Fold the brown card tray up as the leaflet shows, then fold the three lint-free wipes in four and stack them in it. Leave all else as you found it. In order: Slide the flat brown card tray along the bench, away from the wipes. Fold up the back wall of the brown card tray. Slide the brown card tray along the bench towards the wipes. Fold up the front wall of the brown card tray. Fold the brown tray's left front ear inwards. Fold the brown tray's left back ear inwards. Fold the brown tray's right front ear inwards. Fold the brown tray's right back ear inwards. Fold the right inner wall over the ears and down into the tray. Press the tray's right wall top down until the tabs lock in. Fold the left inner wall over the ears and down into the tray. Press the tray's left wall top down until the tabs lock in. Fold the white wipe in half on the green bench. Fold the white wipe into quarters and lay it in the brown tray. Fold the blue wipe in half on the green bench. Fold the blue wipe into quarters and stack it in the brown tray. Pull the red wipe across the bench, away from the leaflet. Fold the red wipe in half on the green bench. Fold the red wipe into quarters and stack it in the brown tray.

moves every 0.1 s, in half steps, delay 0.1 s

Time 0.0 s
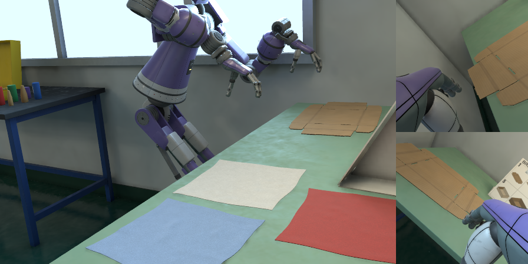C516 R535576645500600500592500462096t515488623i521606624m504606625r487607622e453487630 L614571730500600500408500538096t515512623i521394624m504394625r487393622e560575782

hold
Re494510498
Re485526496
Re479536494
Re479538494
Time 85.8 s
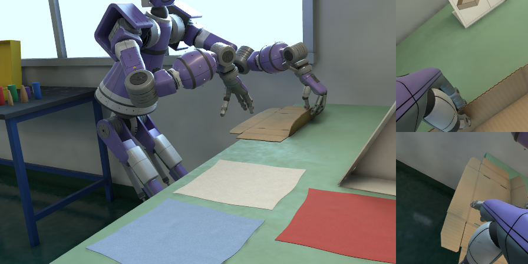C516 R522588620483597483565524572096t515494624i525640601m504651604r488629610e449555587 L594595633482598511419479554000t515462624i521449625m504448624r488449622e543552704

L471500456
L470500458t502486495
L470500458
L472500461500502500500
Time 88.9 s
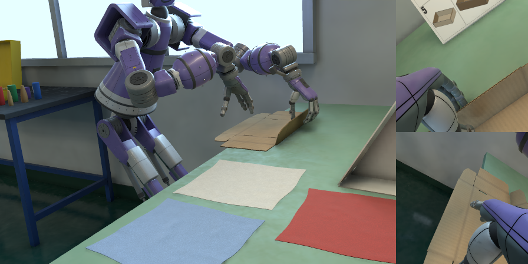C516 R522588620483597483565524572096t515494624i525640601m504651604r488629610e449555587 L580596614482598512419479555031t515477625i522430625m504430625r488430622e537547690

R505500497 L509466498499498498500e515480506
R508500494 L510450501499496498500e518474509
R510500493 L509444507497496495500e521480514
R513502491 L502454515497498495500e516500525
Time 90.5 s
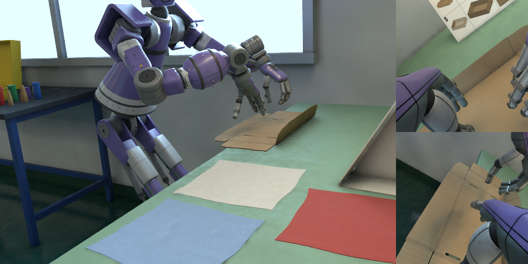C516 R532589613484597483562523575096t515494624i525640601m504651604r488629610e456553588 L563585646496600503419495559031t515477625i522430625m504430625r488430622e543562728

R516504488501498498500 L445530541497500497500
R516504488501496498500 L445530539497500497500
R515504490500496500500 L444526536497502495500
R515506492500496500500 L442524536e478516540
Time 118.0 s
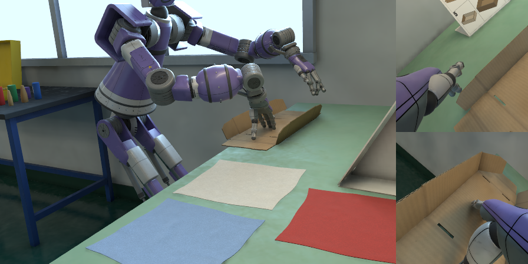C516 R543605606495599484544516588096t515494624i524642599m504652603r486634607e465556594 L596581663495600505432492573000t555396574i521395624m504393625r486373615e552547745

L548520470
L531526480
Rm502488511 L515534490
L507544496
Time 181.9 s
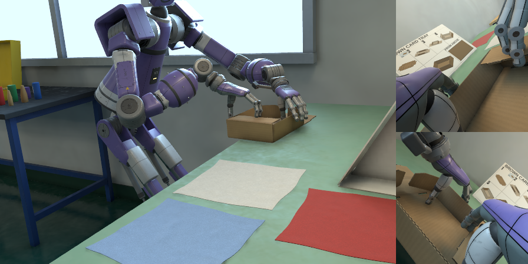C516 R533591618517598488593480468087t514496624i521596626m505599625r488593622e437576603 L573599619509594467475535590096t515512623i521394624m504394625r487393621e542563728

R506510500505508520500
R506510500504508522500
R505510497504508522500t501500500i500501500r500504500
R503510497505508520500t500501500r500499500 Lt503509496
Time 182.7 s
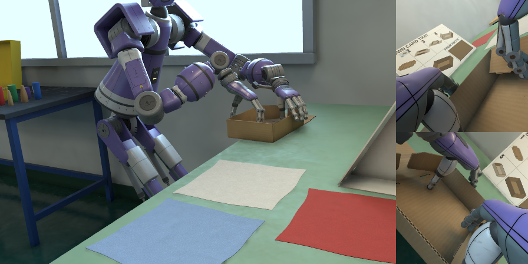C516 R534594618489599494590507458087t515496625i521598626m504599625r488596622e452575606 L573599619509594467475534590096t516515622i521394624m504394625r487393622e542563728

R501504496503502503500
Rt500501500i500499500r499496500 Lt502505498
Rt500501500i500501500r499502500 Lt502505498
Rt500499500 Lt502504498
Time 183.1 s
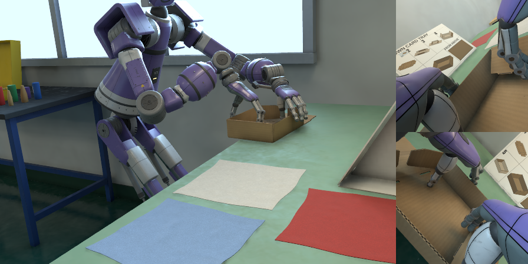C516 R533595618487599495590510457087t515496624i521597625m504599625r488597621e453574606 L573599619509594467475534591096t516515622i521394624m504394625r487393621e542563728

R499506498499502502500
R499508496r499503500
R501508496501502502500 Lt503504499
hold
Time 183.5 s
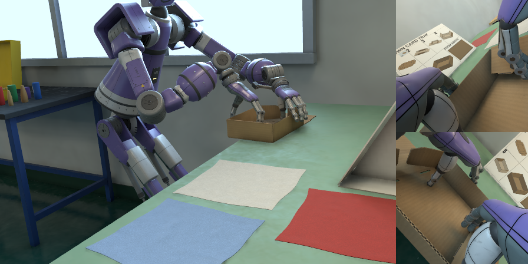C516 R533595617486599495589510456089t515495624i521598625m504599625r488598621e453574606 L573599619509594467475534591096t516514622i521394624m504394625r487393621e542563728

Rt500501500 Lt502505498
Rr498502500 L499526504
R502502499500500500500 Lt501505498
hold
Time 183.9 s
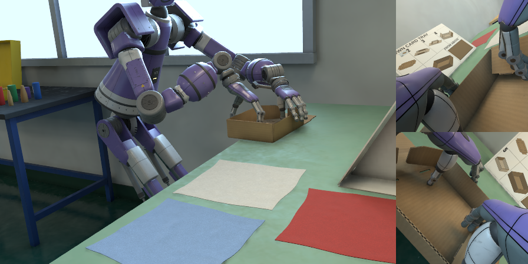C516 R533595617485599495589511456088t515495624i521598625m504599625r488599621e453574606 L573599619509594467475534591096t516514622i521394624m504394625r487393621e542563728

Lt501506497
hold
R501502498 Lt501507497
Lt501508497
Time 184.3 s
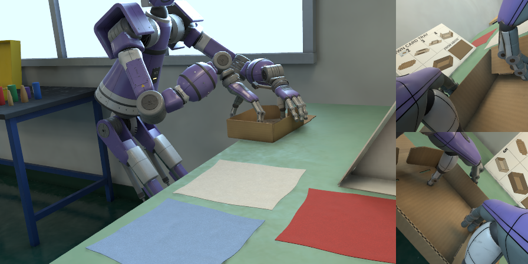C516 R533595617486599495589511456088t515495624i521598625m504599625r488599621e453574606 L573599619509594467475534590096t515514622i521394624m504394625r487393621e542563728

R499506496501502502500 Lt501507497
R498510493501504504500
R496512491500506506500
R495512488500508508500r498500501 Lt501506497
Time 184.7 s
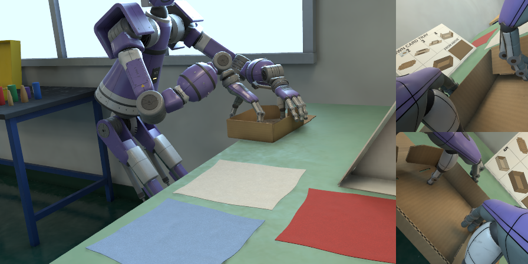C516 R533596617484599495589512456088t515495624i521598625m504599625r488600621e453575606 L573599619509594467475534590096t515514622i521394624m504394625r487393621e542563728

R494512486502508509500
R492512483500508506500t499501500r498498501
R493512481501508504500 L500524506t502506498
R491510481501510502500t498503501r498497500 Lt502505498
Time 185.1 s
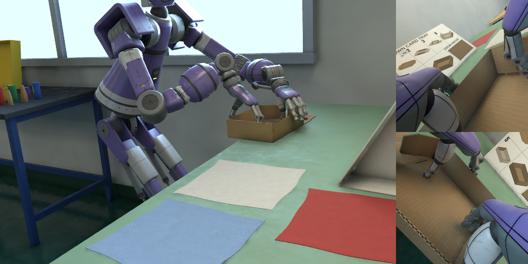C516 R531598615480598496586516452090t516493624i521598625m504599625r488601622e454574607 L573599619509594467475535590096t515514621i521394624m504394625r487393621e542563728

R490508483499508502500 L501526504t502504498
R490510483499508502500t497505501r497496500 L499526504
R490510483t497506501r496494501 Lt500504498
Lt501503498
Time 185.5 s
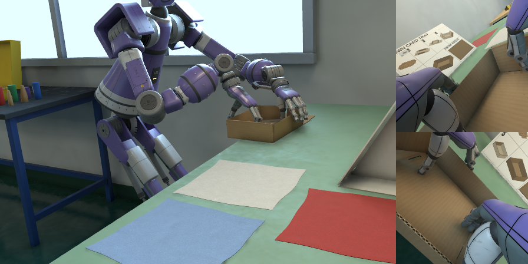C516 R530598613479598497584516448091t516493624i521598625m504599625r490602621e453575606 L573599619509594467474534590096t518514622i521394624m504394625r487393621e542563728

R493508488t498506501r495493502
Rr495492502
Rt499506501r494491502 L503524505
Rt500505501r494490502 Lt497504499
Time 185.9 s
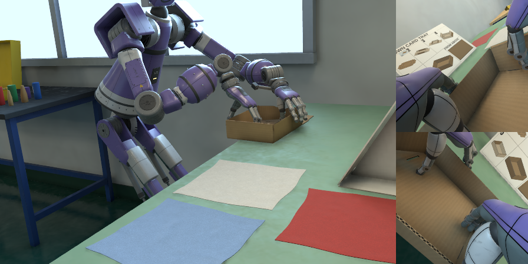C516 R529598612479598497584516448088t514495624i521598625m505599625r491603621e452575606 L573600619509594466474535590096t521512621i521394624m504394625r487393622e542563728

Rt500505501r494489502 L501524504t496504499
Rr494488502
R495508495t500502501i500503500m499502500r493490502 Lt495504498
R493508504500500500500
R485508510501494498500t501502501r492490503 Lt494503498
R478506511501486496500r493490502
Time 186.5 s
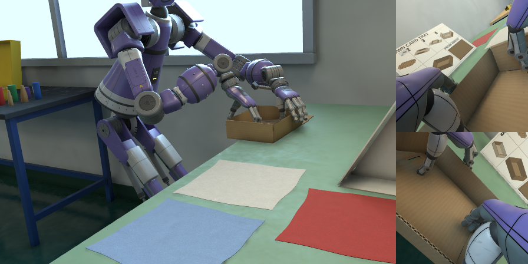C516 R529598613480598497585516450091t514495624i521601625m504600625r489602621e451575606 L573600619509594467474534590096t520512621i521394624m504394625r487393622e542563728

R473504507501480496500t501498500 Lt494503499
R471504500504476495500t500497499r496493501 L503524505t493503499
R473506492504472495500t500497499r497495501
R476506489503472497500 Lt492503498
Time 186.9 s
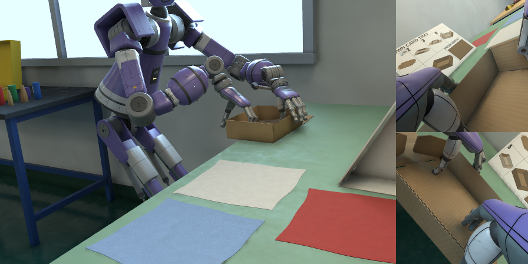C516 R524599615486599495593512466092t515494625i521601625m504601625r484598622e440574602 L573600619508594467474534590096t519512621i521394624m504394625r487393622e542563728

R481506486503472497500r498495501
R486506484505472497500r498495501
R488506482505472497500 Lt492503499
R488508482502472499500r499495501 Lt491503499
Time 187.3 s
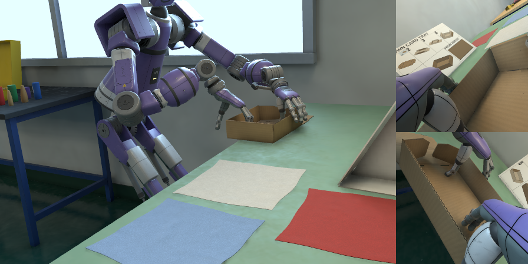C516 R521599613490599494598509485093t515493624i521601625m504601625r484600622e434572599 L573600619508594467474534590096t518512621i521394624m504394625r487393622e542563728

R488508482502472499500r499496501
R491508481505472497500r500496500 Lt491502498
R493508479505470497500r500497500 Lt490502498
R496508478504470499500r500497500 L505526505
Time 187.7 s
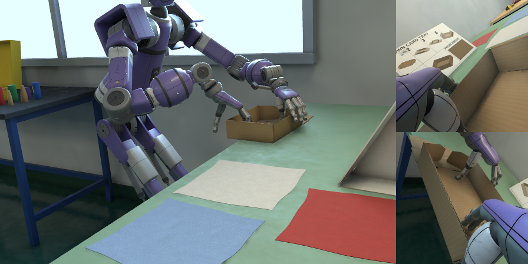C516 R519599610494600494600506507093t515493624i521601625m504601625r484599622e428568594 L573599619508594467473534590096t518513622i521394624m504394625r487393621e542563728

R498506477504470499500r501498501 Lt490502498
R503506474504470501500r501498501
R508506473504472501500 Lt489502498
R510504474504474499500r500498500 Li499501500
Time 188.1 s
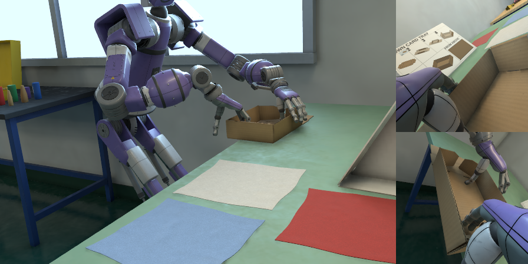C516 R519600606497600495596504529093t515493624i521601625m504601625r487600622e426564591 L572600619508594467473534590096t517512621i521394624m504394625r487393621e542563728

R509504476504476499500r499499500 Lt489502498
R510502480502482499500 Lt488502498
R508502488502488501500
Li501499500
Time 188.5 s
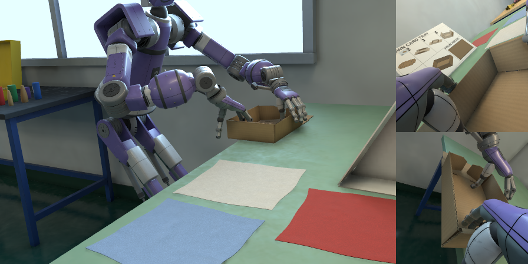C516 R520600602499600498589502546093t515493624i521601625m504601625r488601621e428562589 L572600619508594467473534590096t516512621i520395624m504394625r487393621e542564728

R504502495500500500500
Rr498499501
R503502497
R508502494500498500500t500507500i500493500m500494500r499499500 Li500502501
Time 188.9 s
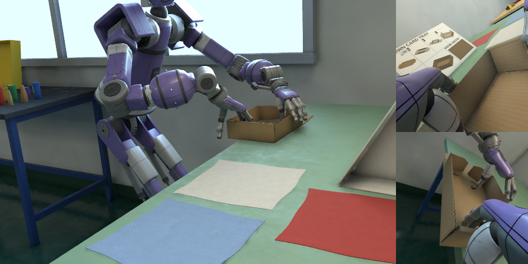C516 R520600602499600498588502548093t515493624i521601625m504601625r488602622e429561589 L572600619509594467473534590096t516513621i521393624m504394625r487393621e542564728

R513502489501490502500t500512500i500487500m500489500r500501500 Lt489501498
R518502486503484503500t500512500i500487500m500488500
R521502485501482502500t500512500i500487500m500501500 Lt489501498i501502501
R523504486500482500500t500513500i500487500 Li501503501
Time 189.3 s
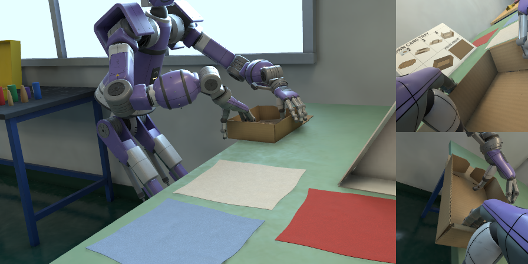C516 R523600600498600499584502555070t515505624i521587625m504593625r488603622e432561589 L572600619509594466473535590096t515513621i521393624m504394625r487393621e542564728

R520504487500482500500t500513500i500499500
R520504487500482500500t500502500i499498500m500497500
R520502487499482502500t501509499i499493500m500493500r500498500
R520502489499482502500t502520496i499484499m500489500r500497501
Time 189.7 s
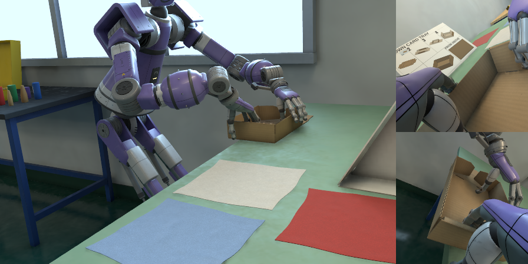C516 R527601598498600499576502566059t515516624i522585625m504594625r488603622e439561589 L573600619509594467473535590096t515513621i521395624m504394625r487393621e542564728

R520502489500482500500t502529492i499480497m500489499r500495501 Lt488501499
R518504488500482500500r500496501
R516504488498482499500t502518493i498475495m500487498r500497500 Lt488502498i501501500
R513502489498484499500t501508498i499478496
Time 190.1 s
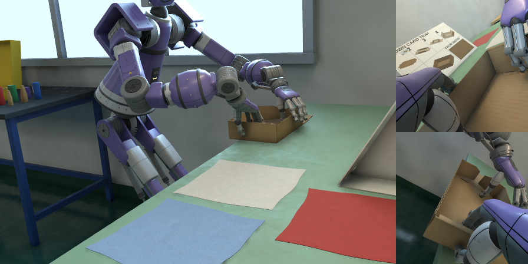C516 R530601596498600500566502575023t517542618i522577625m504582624r488598623e446560589 L573599619508594467473534590096t515512622i521395624m504394625r487393621e542564728

R513502491498486499500t500501501i499483498m500494500r500500499
R513504491499490502500t498495503i499489499m500500501
R512504493t497492503i499492499m500503501 Li501502501
R512504495t498491502i499494499m500504501 Lt490503498i501504501
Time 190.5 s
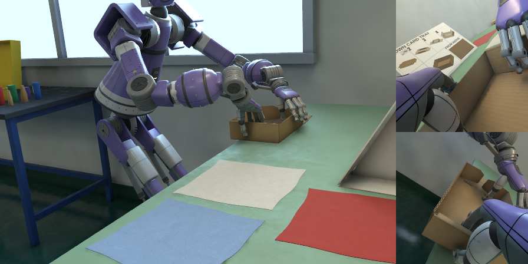C516 R532601596498600500558502581024t517537621i522574626m504577625r488597622e451558590 L573599619508594467473534590096t514511622i521395624m504394625r487393621e542564728

R509504496498500499500t499491502i499495499m500501500
Rt500487502i499500500m500494500r500478500 Li502505502
R503504497 Lt491502498i501507502
Ri499500500r500483499 Li501507502
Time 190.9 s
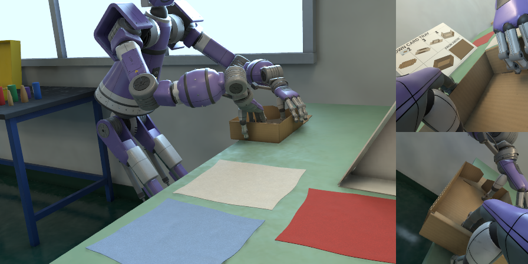C516 R534601596498600499558502581036t515524624i521574625m504576625r488585622e453558590 L573599619508594467473534590096t514512622i521397625m504394625r487393621e542563728

Rr500494499
R502502499500500500500m500497500 Lt492502498i501505501
Li501506502
Rm500498500 Li501506502
R502502501500498500500t500505500m500499500r500495500
R504502501500494500500i501500500 Lt493502499
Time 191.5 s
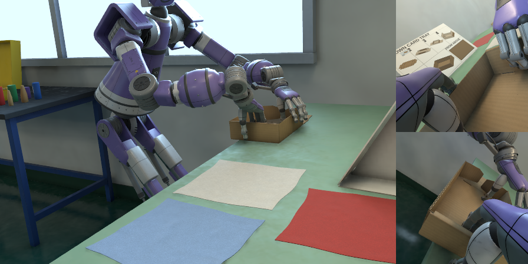C516 R534601596499600499558502582039t515520624i521574625m504575626r488575621e453558590 L573599619509594466473535590096t514513621i521398625m504394625r487393621e542564728

R503502503499490502500m500500499r500501500
R505502504499490502500t500504500r500502500
R503502503500492500500t500504500
Rt500504500i499499500 Li500506501
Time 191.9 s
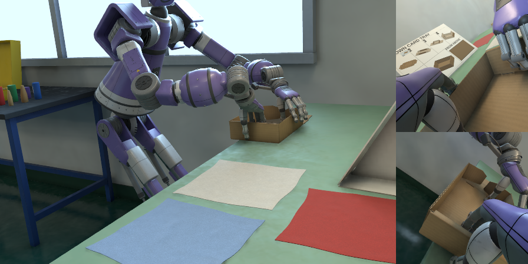C516 R534601596498600499553502585034t515525624i522575625m504575625r488574622e455558591 L573599619509594466473535590096t514513621i521399626m504394625r487393621e542564728

Rt499504500m500501501
Rt499504500i500499500 L502528509t493501499
hold
Rt500503500 Lt494502499i500505502
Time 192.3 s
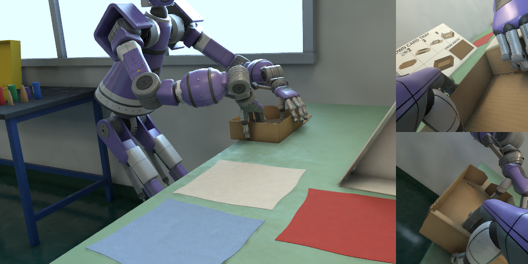C516 R534601596499600499552502586030t515530624i521575625m504576626r488575622e455558591 L573599619509594466473535590096t514513622i521401626m504394625r487393622e542563728

Rt500504500 Lt494502498i500505501
hold
Rt501505498i500495499m500497499r500499500 L502528509
Rt502517493i499487497m500493498r500497499 L501526511t494501499i501507501
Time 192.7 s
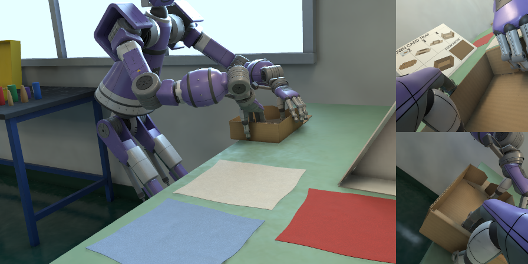C516 R534601596499600499552502586027t515534625i521575626m504576626r488575622e455558591 L573599618509594466473535590096t514515621i520398625m504394625r487393621e542563728

Rt503528487i499480495m500489497r500495499 Lt495501500i501505501
Rt503529486i499480495 L502528509i502504501
Rm500491497r500496500 Li502503501
Lt496499499i502501500
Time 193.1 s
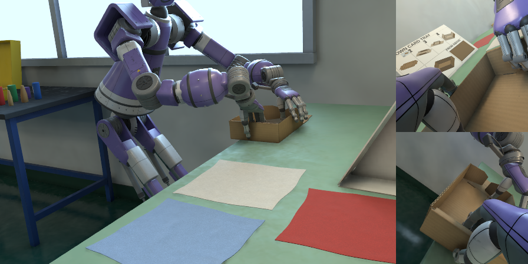C516 R534601596499600499552502586020t516537623i521572625m504572625r488571621e455558591 L573599619509593465473536589096t514516621i520400626m504394625r487393621e542563728

R504498501t503528486m501492498r500496500 L500528508i501500500
Rm501493498r500496499 Li501499500
L500526508t494500500i501499500
hold
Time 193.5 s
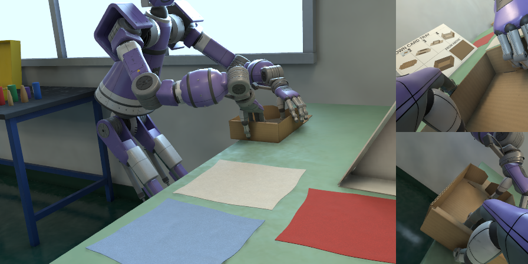C516 R534601596498600499552502586016t516539623i521569625m504570624r487569621e455558591 L573599619509594466473535590096t514515620i521398625m504394625r487393621e542563728

Rt503528486i499483495m500494498r500497500 Lt496501500i501499500
Lt497501499
Lt497500499i501499499
Rt502527487i500484495m500494499r501496499 Li501498499
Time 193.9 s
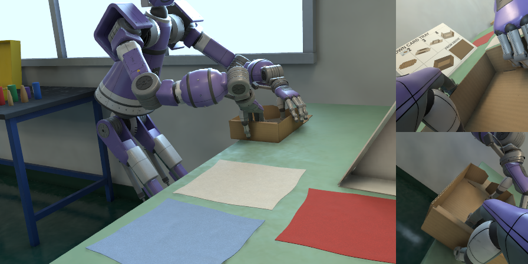C516 R534602596498600499552502586012t516541622i521567624m504568624r487567621e455558591 L573599619509594467473534590096t513515621i521397625m504394625r487393621e542563728

Lt498500500
Lt498501500
Ri499484495m500494498 Lt498499500i502498499
Rr500498500 L497526503t500499500i502497499
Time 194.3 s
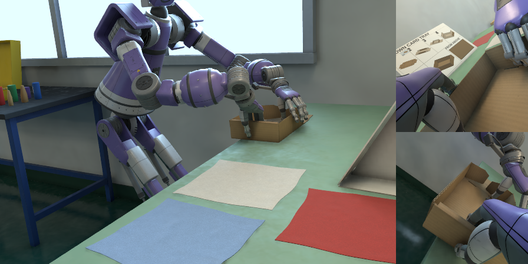C516 R534602596498600499552502586004t516545621i521564624m504565624r488565620e455558591 L573599619509594466474535590096t512516620i521396625m504394625r487393621e542563729

R506496502502500499500m500495498 Lt501499500
R506496502505500497500i499485495m500495498 Li502497499
R504496499507500496500t501524488r500497499 Lt502500501i502497499
R504496499510500494500m500495498
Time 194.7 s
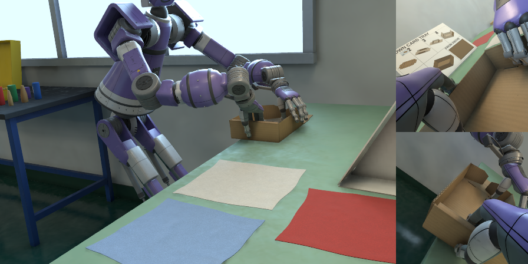C516 R534602596499600500552500586004t516545622i521563624m504564624r488564621e455558591 L573600619509594466474535590096t512515619i521395624m504394625r487393622e542563729

R504496499510500493500 Lt503500501
R504496499513500491500 Lt503500500
R504496499513500491500i499484495m501494498 Lt504500500i500501500
R504496501510500494500
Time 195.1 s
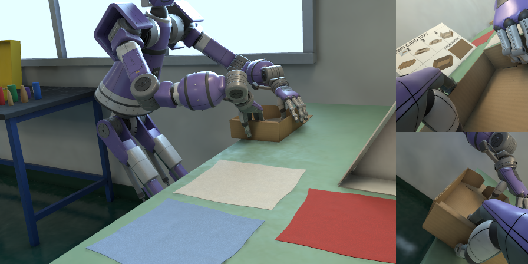C516 R534601596503600507551492585004t516545622i521564624m504564624r488564621e454559591 L573600619509594467474534590096t512515620i522392623m504394625r487393622e542563728

R504496501505500495500 L499524504t504500501
Lt505500501i500501500
hold
hold
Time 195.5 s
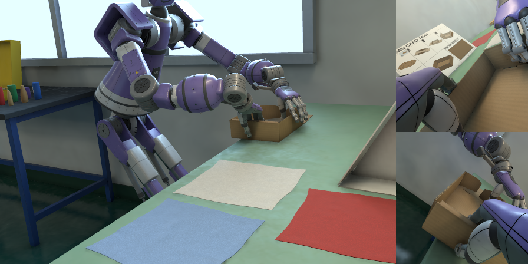C516 R534601596506599512551487585004t516545622i521563625m505564624r488564621e453559591 L573600619509594467475535590096t512516619i521394624m504394625r487393622e542563728

Lt506500501
Rt501523489i500484494m500493497r500496499
Li500501501
Lt507500501
hold
R504496501500500500500
R505498504498500501500 Lt507501500
R505498504495500505500 Lt508501500
R505498504490500506500
